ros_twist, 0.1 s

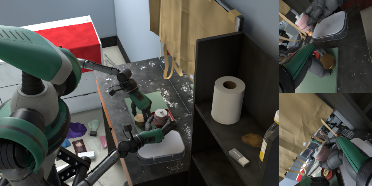R 450 249 137, 17 99 1, 99 -17 0, 53, tips 15 13 124, 24 80 125, 6 80 125, -10 43 56, -22 42 51. L 348 349 39, 1 1 -100, -82 57 0, 52, tips 15 -11 124, 24 -78 125, 6 -78 125, -10 -40 63, -21 -39 56. Camera 560 -886 1181, -13 77 -62, 99 14 -4

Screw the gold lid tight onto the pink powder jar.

right_twist: {linear: {x: 0.000, y: 0.000, z: 0.000}, angular: {x: 0.00, y: 0.00, z: 0.00}}
right_gripper: {position: 0.038}
right_thumb: {thumb_x: 0.000, thumb_y: 0.000, thumb_z: 0.000}
right_index: {index_x: 0.000, index_y: 0.000, index_z: 0.000}
right_middle: {middle_x: 0.000, middle_y: 0.000, middle_z: 0.000}
right_ring: {ring_x: 0.000, ring_y: 0.000, ring_z: 0.000}
right_little: {little_x: 0.000, little_y: 0.000, little_z: 0.000}
left_twist: {linear: {x: 0.044, y: 0.002, z: 0.133}, angular: {x: 0.00, y: 0.00, z: 0.20}}
left_gripper: {position: 0.037}
left_thumb: {thumb_x: 0.000, thumb_y: 0.000, thumb_z: 0.000}
left_index: {index_x: 0.000, index_y: 0.000, index_z: 0.000}
left_middle: {middle_x: 0.000, middle_y: 0.000, middle_z: 0.000}
left_ring: {ring_x: 0.000, ring_y: 0.001, ring_z: -0.014}
left_little: {little_x: 0.000, little_y: 0.000, little_z: 0.000}
